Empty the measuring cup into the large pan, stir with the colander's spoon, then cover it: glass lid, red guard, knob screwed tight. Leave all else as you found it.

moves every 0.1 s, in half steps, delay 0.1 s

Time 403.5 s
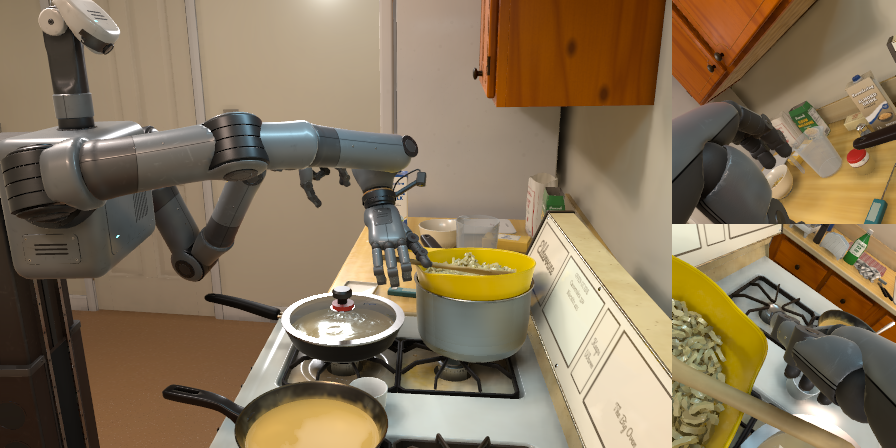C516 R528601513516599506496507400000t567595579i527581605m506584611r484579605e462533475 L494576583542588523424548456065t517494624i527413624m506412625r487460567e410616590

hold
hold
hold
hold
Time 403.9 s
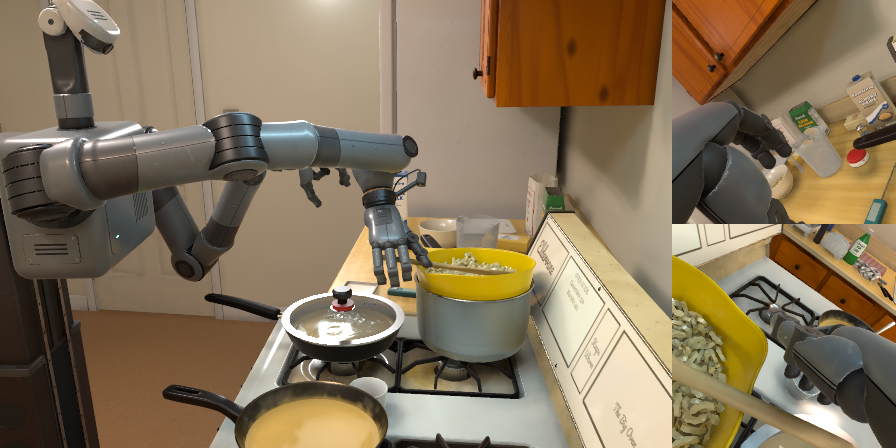C516 R528601513516599506496507400000t567595579i527581605m506584611r484579605e462533475 L494576583542588523424548456065t517494624i527413624m506412625r487460567e410616590

hold
hold
hold
hold
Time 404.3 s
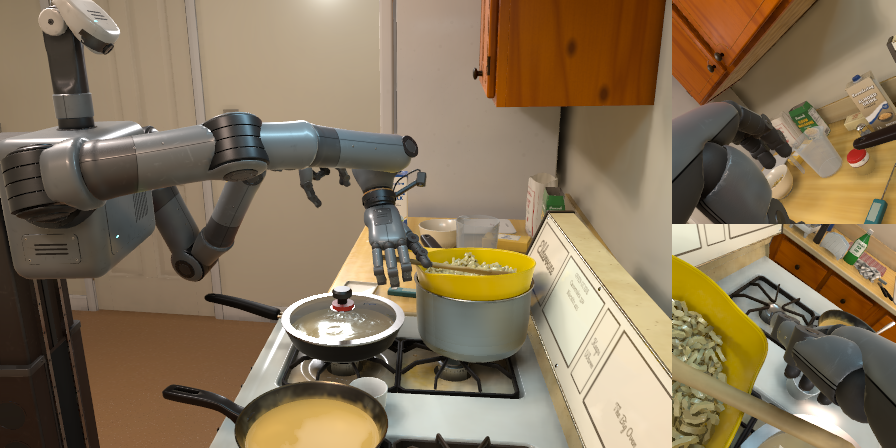C516 R528601513516599506496507400000t567595579i527581605m506584611r484579605e462533475 L494575583542588523424548456065t517494624i527413624m506412625r487460567e410616590

hold
hold
hold
hold
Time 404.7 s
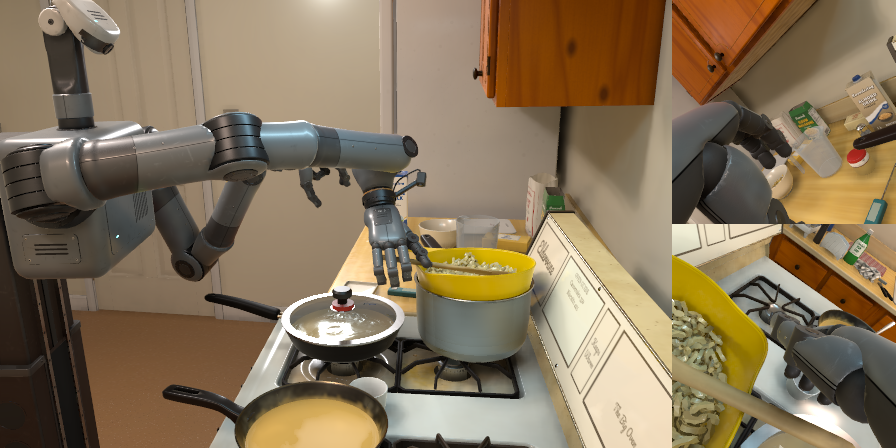C516 R528601513516599506496507400000t567595579i527581605m506584611r484579605e462533475 L494576583542588523424548456065t517494624i527413624m506412625r487460567e410616590

hold
hold
hold
hold
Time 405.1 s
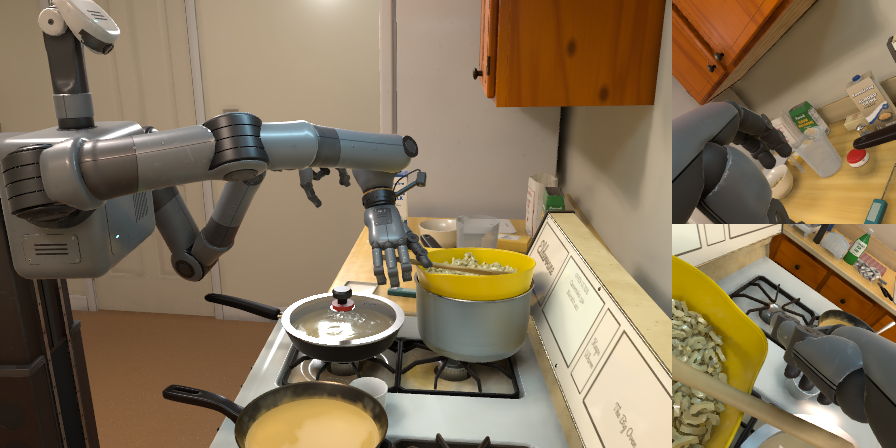C516 R528601513516599506496507400000t567595579i527581605m506584611r484579605e462533475 L494576583542588523424548456065t517494624i527413624m506412625r487460567e410616590

hold
hold
hold
hold
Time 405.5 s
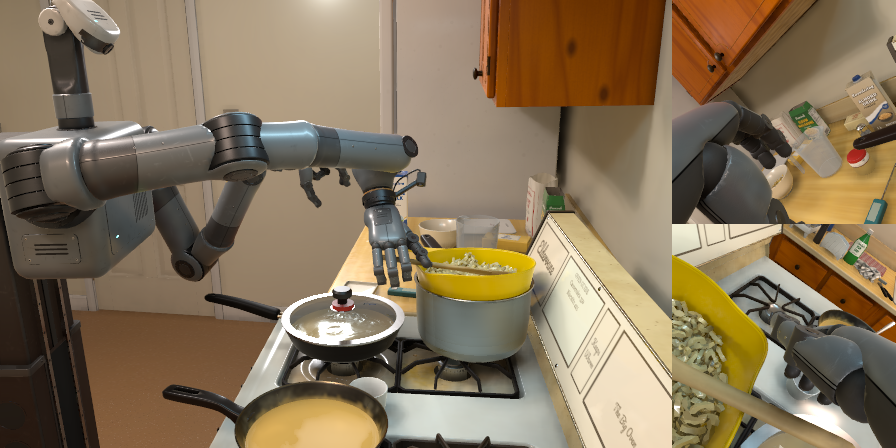C516 R528601513516599506496507400000t567595579i527581605m506584611r484579605e462533475 L494576583542588523424548456065t517494624i527413624m506412625r487460567e410616590

hold
hold
hold
hold
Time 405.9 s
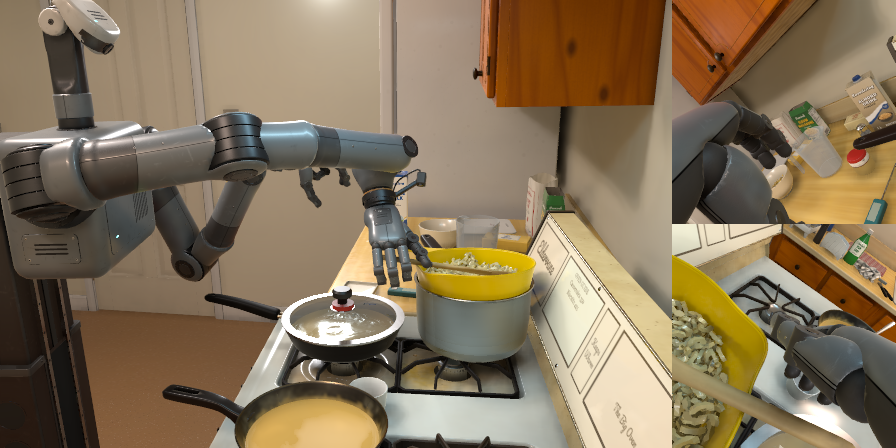C516 R528601513516599506496507400000t567595579i527581605m506584611r484579605e462533475 L494576583542588523424548456065t517494624i527413624m506412625r487460567e410616590

hold
hold
hold
hold
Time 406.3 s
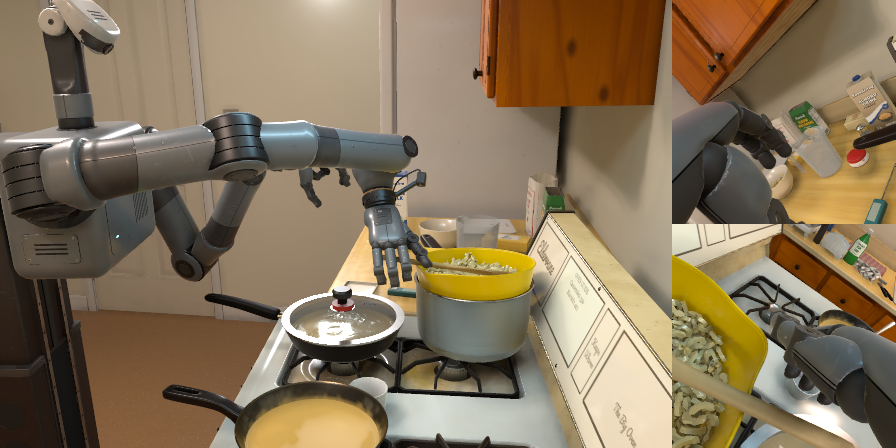C516 R528601513516599506496507400000t567595579i527581605m506584611r484579605e462533475 L494576583542588523424548456065t517494624i527413624m506412625r487460567e410616590

hold
hold
hold
hold
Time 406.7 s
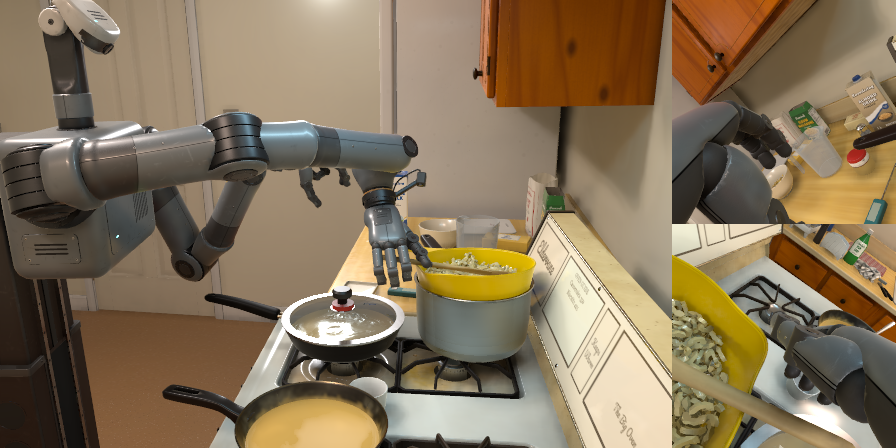C516 R528601513516599506496507400000t567595579i527581605m506584611r484579605e462533475 L494576583542588523424548456065t517494624i527413624m506412625r487460567e410616590

hold
hold
hold
hold
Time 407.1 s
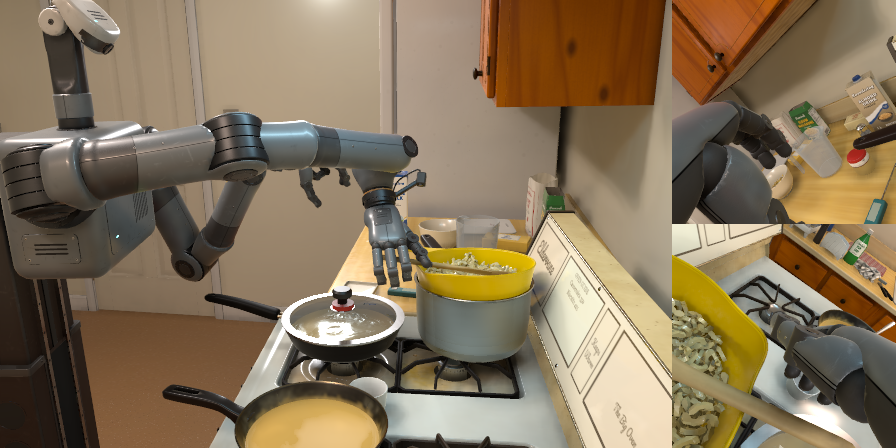C516 R528601513516599506496507400000t567595579i527581605m506584611r484579605e462533475 L494576583542588523424548456065t517494624i527413624m506412625r487460567e410616590

hold
hold
hold
hold
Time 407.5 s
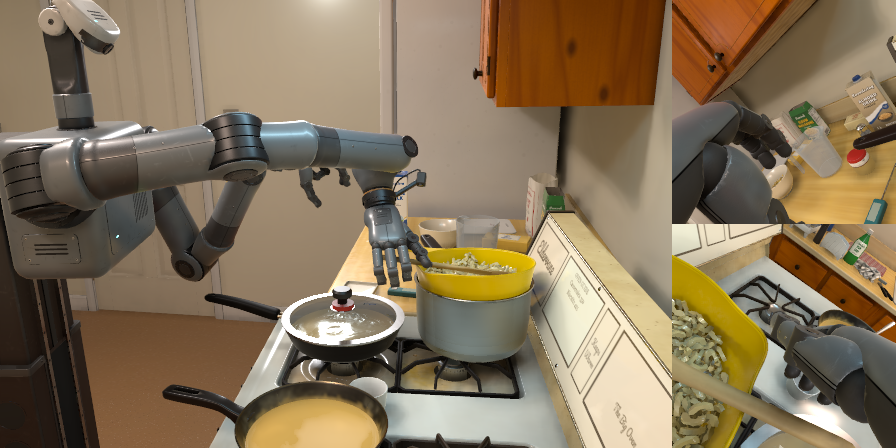C516 R528601513516599506496507400000t567595579i527581605m506584611r484579605e462533475 L494576583542588523424548456065t517494624i527413624m506412625r487460567e410616590

hold
hold
hold
hold
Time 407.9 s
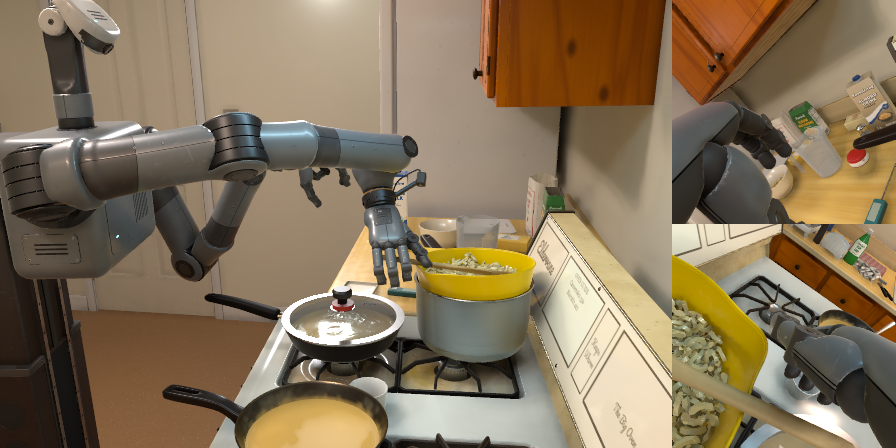C516 R528601513516599506496507400000t567595579i527581605m506584611r484579605e462533475 L494576583542588523424548456065t517494624i527413624m506412625r487460567e410616590

R500500503
R499502508
R499504517
R500504524
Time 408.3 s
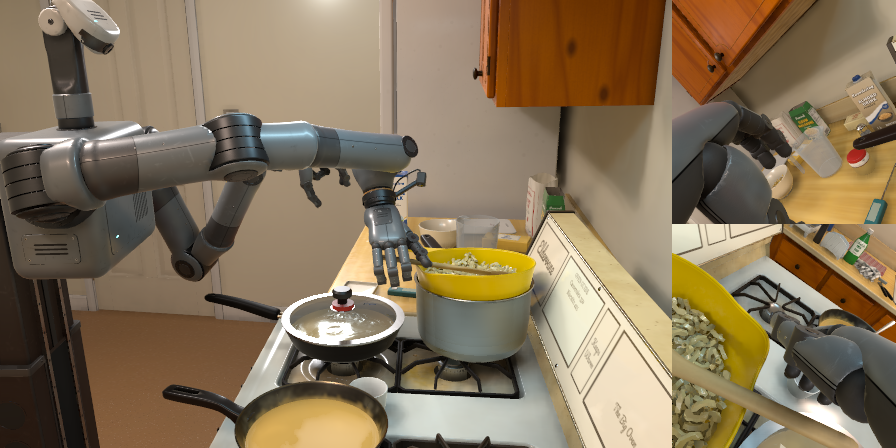C516 R528601515516599506495507400000t567595579i527581605m506584611r484579605e462533476 L494575582542588523424548456065t517494624i527413624m506412625r487460567e410616590

R501506528
R499506533500498500500
R499506530
R500504524
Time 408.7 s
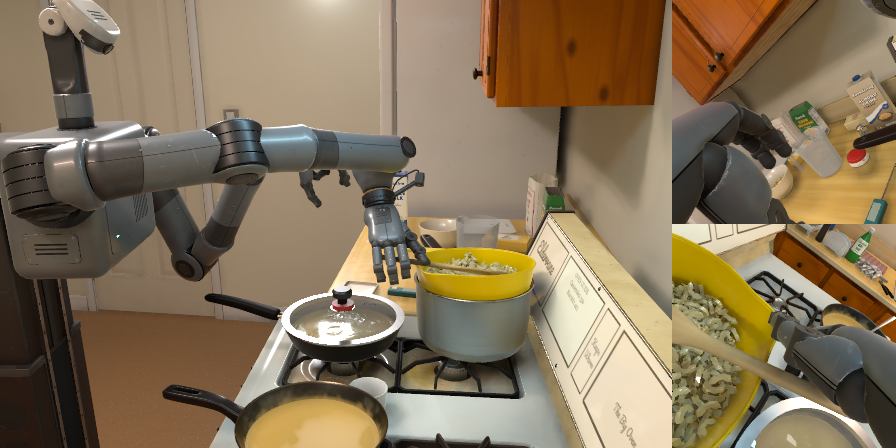C516 R528602521515599506496507400000t567595579i527581605m506584611r484579605e461536483 L494576583542588523424548456065t517494624i527413624m506412625r487460567e410616590

R499504517
R499502511
hold
hold
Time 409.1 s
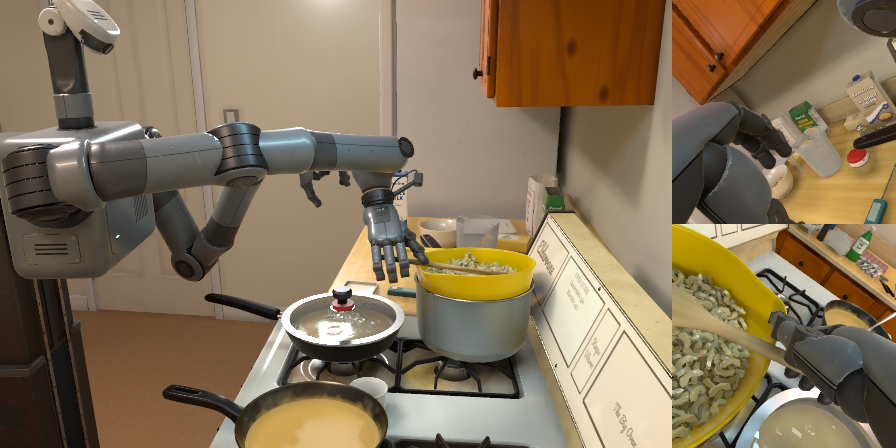C516 R528603525515599506496507400000t567595579i527581605m506584611r484579605e460538488 L494575583542588523424548456065t517494624i527413624m506412625r487460567e410616590

hold
hold
hold
hold
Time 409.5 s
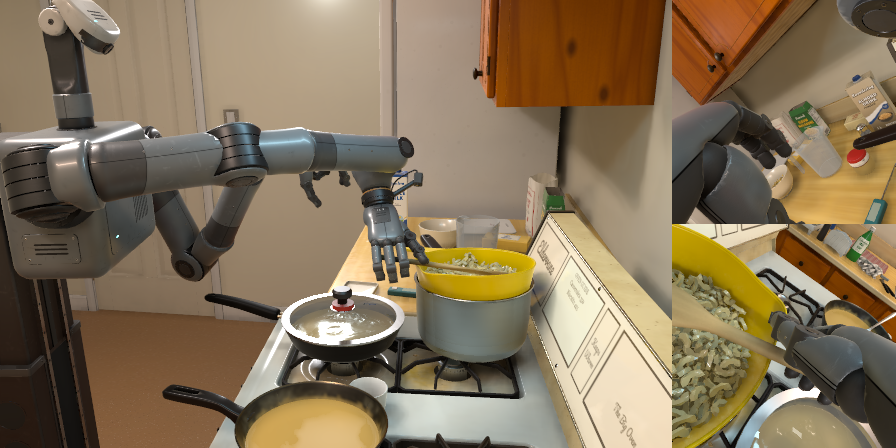C516 R528603525515599506496507400000t567595579i527581605m506584611r484579605e460538488 L494575583542588523424548456065t517494624i527413624m506412625r487460567e410616590

hold
hold
R500500500
hold
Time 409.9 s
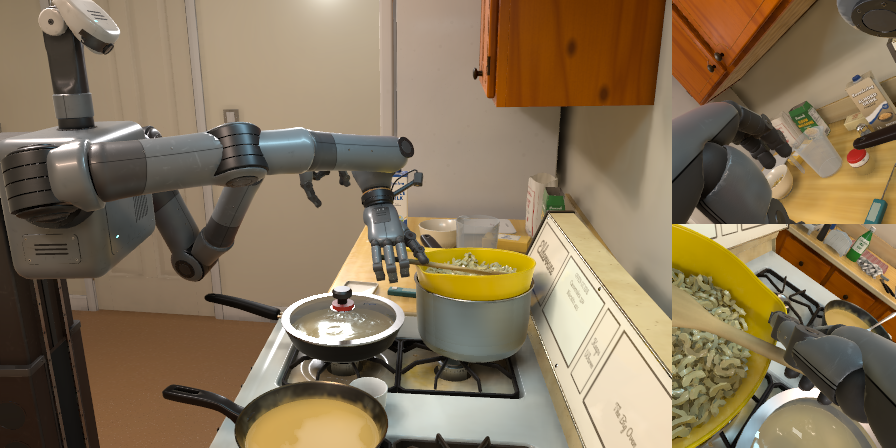C516 R528603525515599506496507400000t567595579i527581605m506584611r484579605e460538488 L494576583542588523424548456065t517494624i527413624m506412625r487460567e410616590

hold
hold
hold
hold
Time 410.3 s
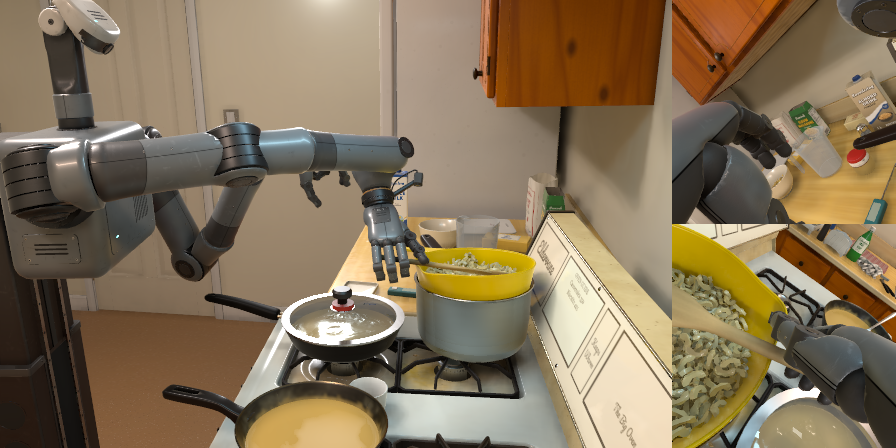C516 R528603525515599506496507400000t567595579i527581605m506584611r484579605e460538488 L494576583542588523424548456065t517494624i527413624m506412625r487460567e410616590

hold
hold
hold
hold
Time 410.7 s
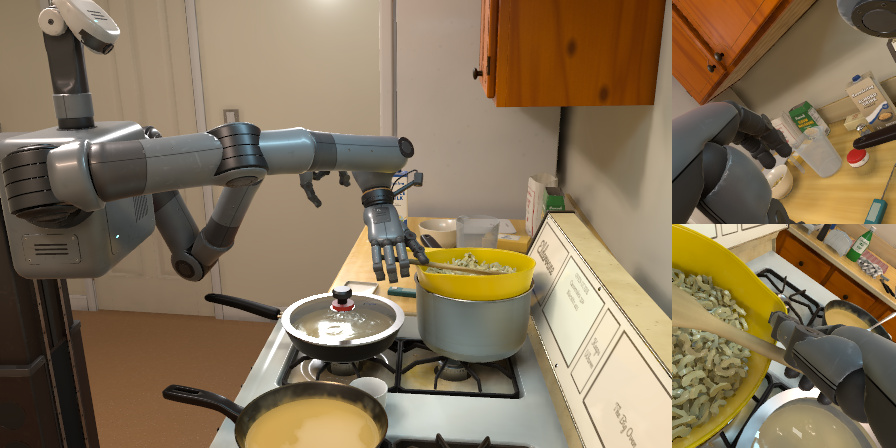C516 R528603525515599506496507400000t567595579i527581605m506584611r484579605e460538488 L494576583542588523424548456065t517494624i527413624m506412625r487460567e410616590

hold
hold
hold
hold
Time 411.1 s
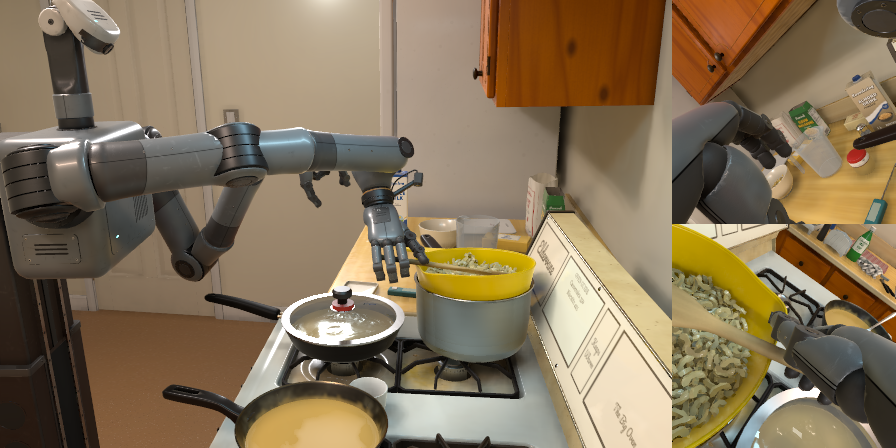C516 R528603525515599506496507400000t567595579i527581605m506584611r484579605e460538488 L494576583542588523424548456065t517494624i527413624m506412625r487460567e410616590

hold
hold
hold
Ri499487493m500486493r501486493
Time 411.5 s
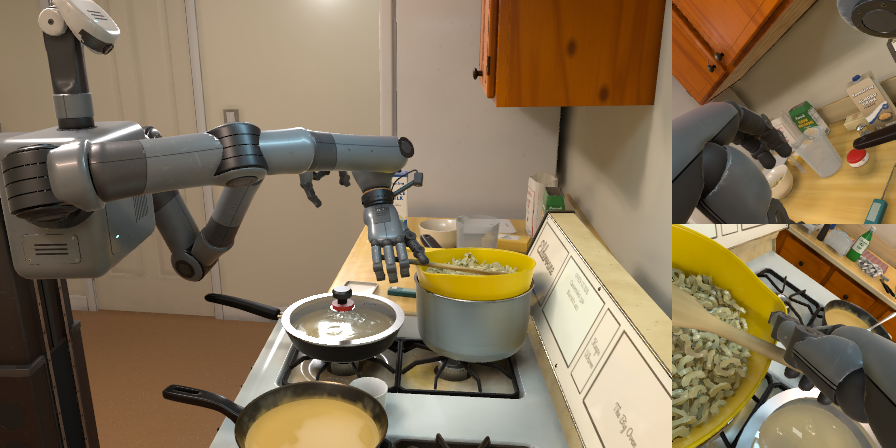C516 R528603525515599506496507400000t567595579i527581605m506584611r484579605e460538488 L494576583542588523424548456065t517494624i527413624m506412625r487460567e410616590

hold
Ri499488493m500486492r501487492
Ri499490491m500489490r501489491
Ri499491491m500490490r501491490
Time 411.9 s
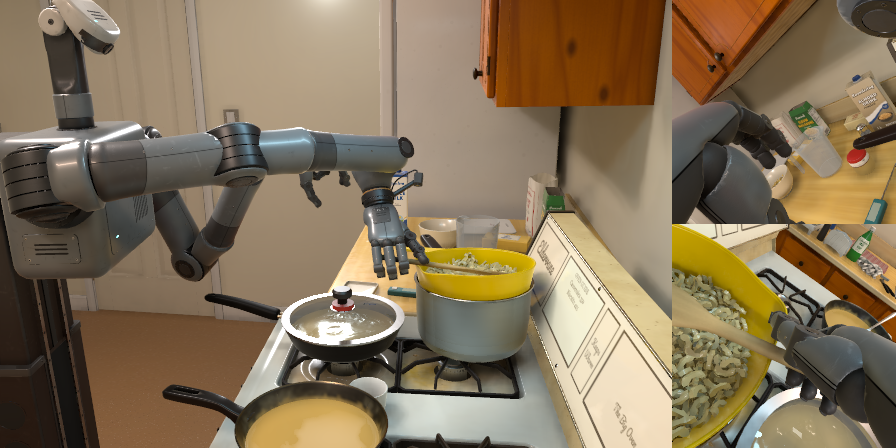C516 R528603525515599506496507400000t567595579i526567597m506569602r485564597e460538488 L494576583542588523424548456065t517494624i527413624m506412625r487460567e410616590

Ri500492490m500491489r501492490
Ri500494490m500493489r500494489
Ri500494490m500493489r500494489
Ri500494490m500493488r500494489
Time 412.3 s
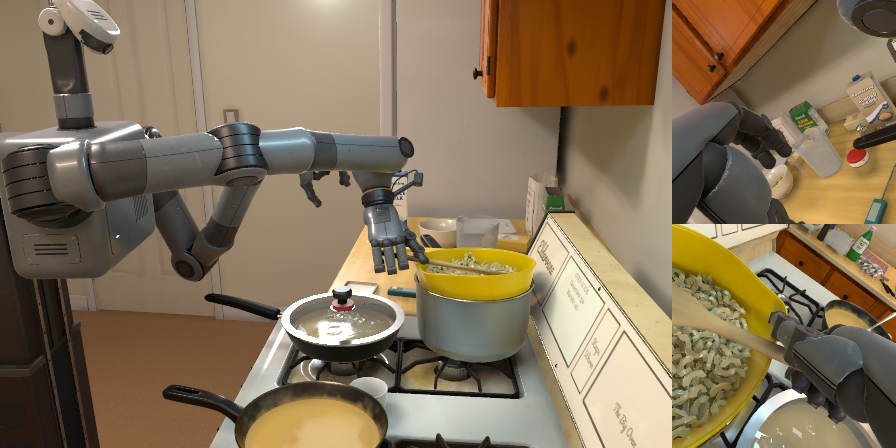C516 R528603525515599506496507400000t567595579i526557584m506557588r486554583e460538488 L494576583542588523424548456065t517494624i527413624m506412625r487460567e410616590

Ri500501502m500493488r500494488
Rm500494488r500494488
Rt499500500i500500499m500501500r500501500
Rt497501500i500499499m500501500r500501500
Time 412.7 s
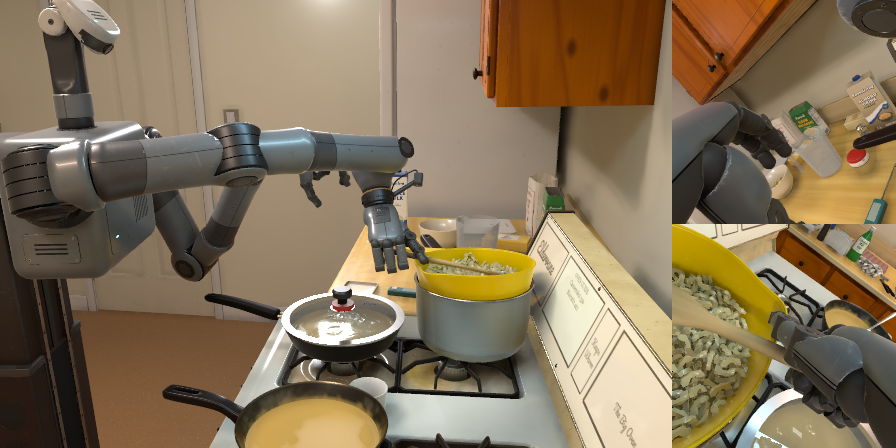C516 R528603525515599506496507400000t567595579i525556583m506549573r486546568e460538488 L494576583542588523424548456065t517494624i527413624m506412625r487460567e410616590

Rt495502499i500499498m500500499r500501500
Rt494503499i500499499m500500499r500500499
Rt494503499m500500498r500500499
Rt495502499m500500498r500500499
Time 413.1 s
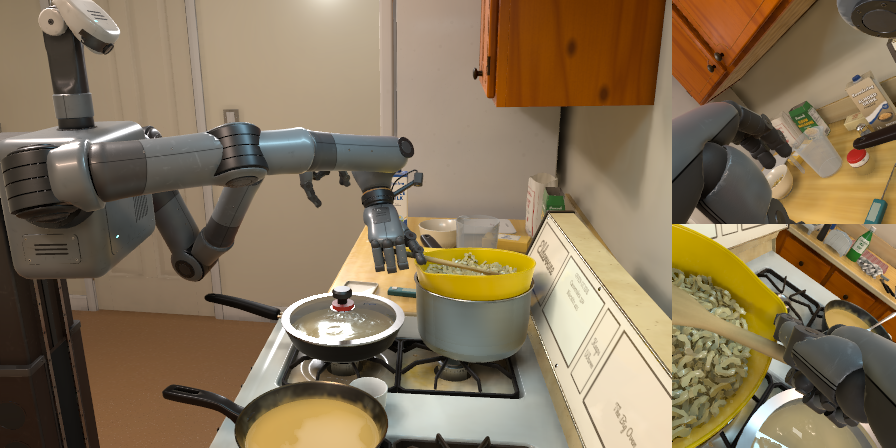C516 R528603525515599506496507400000t562597579i525554580m506550574r486548570e460538488 L494576583542588523424548456065t517494624i527413624m506412625r487460567e410616590

Ri500499498
hold
Rt499501500m500500498r500500499
Ri500499499
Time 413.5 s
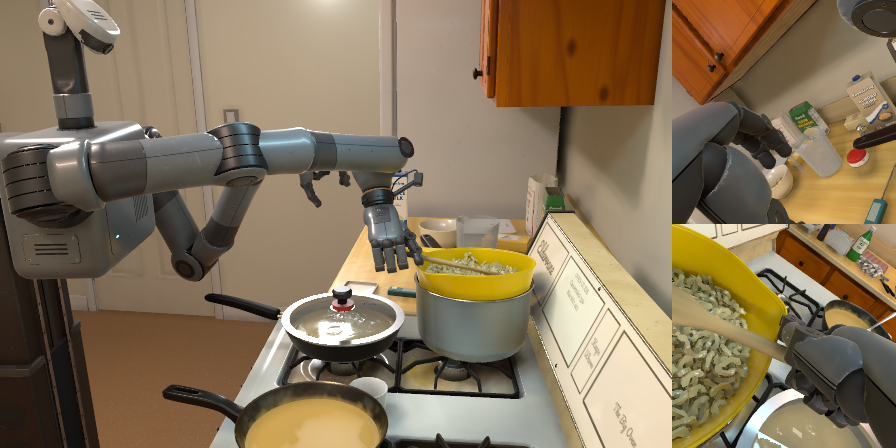C516 R528603525515599506496507400000t557599578i525553578m506550572r486548569e460538488 L494576583542588523424548456065t517494624i527413624m506412625r487460567e410616590

Ri500499499r500500499
Rm500500499r500500499
Ri500499498m500500499
Rr500500499
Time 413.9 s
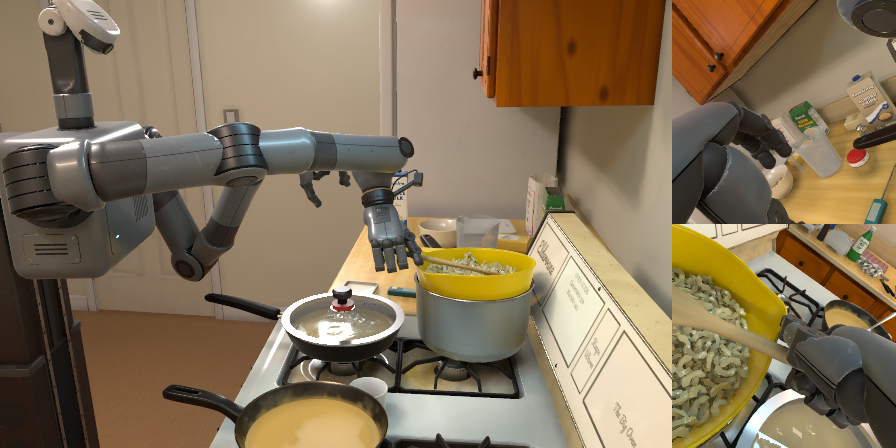C516 R528603525515599506496507400000t557600578i525552577m506550570r486548567e460538488 L494576583542588523424548456065t517494624i527413624m506412625r487460567e410616590

Rm500500499r500500499
Ri500500499m500500499
Ri500500499r500500499
Rm500500499r500500499
